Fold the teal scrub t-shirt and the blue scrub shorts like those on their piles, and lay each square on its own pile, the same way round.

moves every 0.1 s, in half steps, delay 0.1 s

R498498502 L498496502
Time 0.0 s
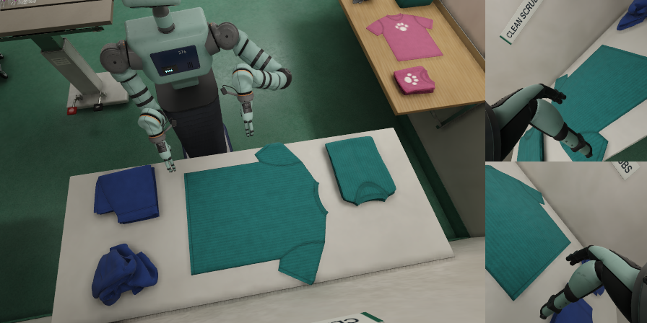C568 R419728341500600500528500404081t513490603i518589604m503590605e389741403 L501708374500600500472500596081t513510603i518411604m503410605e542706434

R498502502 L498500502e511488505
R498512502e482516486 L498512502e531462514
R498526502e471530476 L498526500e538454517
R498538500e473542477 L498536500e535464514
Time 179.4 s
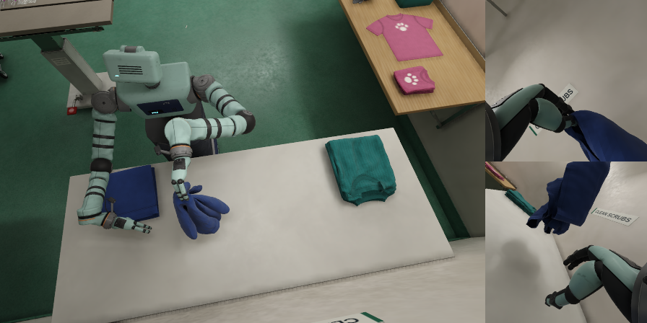C568 R392748272544589490585455472060t513503605i518575606m503576605e330751342 L454665285512571431488570570000t513471605i518459605m503459607e499690367

R466498498 L468496498 B501516501
R468498500 L468496500 B501516501
R468496500 L468496500 B501516500
R470496500 L470496500 B500515500
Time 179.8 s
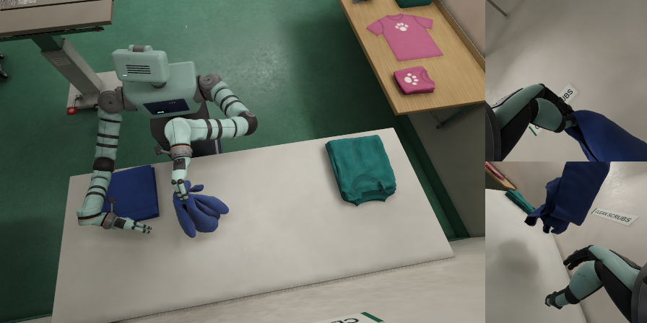C568 R392748271544589490585455473060t513503605i518575606m503576605e334750343 L454665285512571431488570570000t513471605i518459605m503459607e501689364

R470496500 L469494502 B500514501
R472496501 L469494502 B501514501
R474496499 L472496501 B501514500
R476496499 L476498499 B501513500
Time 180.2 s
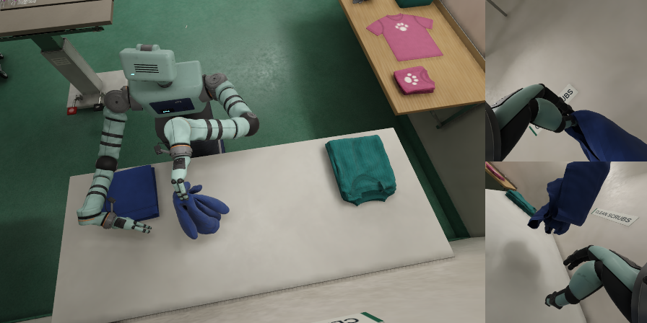C568 R392748272544589490585455473060t513503605i518575606m503576605e337749344 L454665285512571431488570570000t513471605i518459605m503459607e502689363

R476496501e498498498 L476496501 B500512500
R476496501 L478494501 B500512500
R478496501 L477494503 B501511500
R480496502 L479496504 B501510501
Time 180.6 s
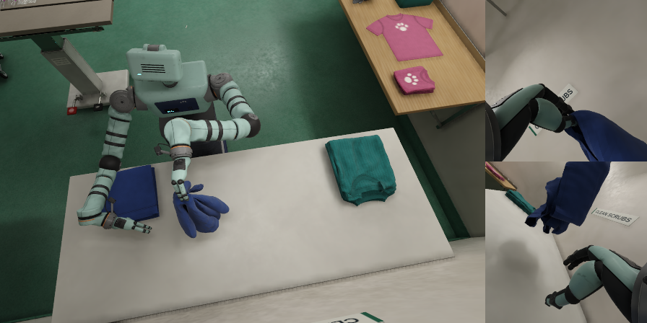C568 R392748272544589490585455473060t513503605i518575606m503576605e340749345 L454665285512571431488570570000t513471605i518459605m503459607e503688362

R482498500 L482498500e486496496 B500509501
R484496500 L484496502e488492499 B500508500
R486494502 L485494504 B500508500
R486496502 L485494504 B500507500
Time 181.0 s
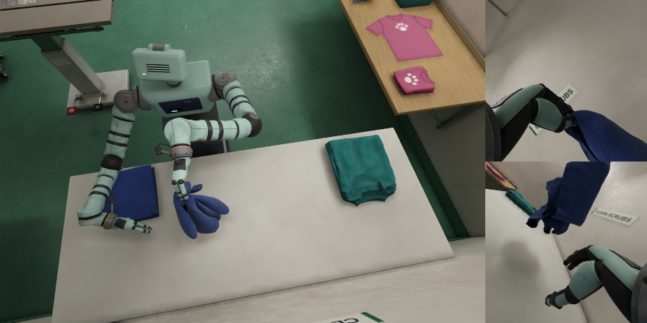C568 R393748271544589490585455473060t513503605i518575606m503576605e343748346 L454666285512571431488570570000t513471605i518459605m503459607e504687362

R490498503 L490496503 B501506500
R492496501 L492496501 B501505500
R492496501 L494496501 B500504500
R494496503 L493494505 B500503500
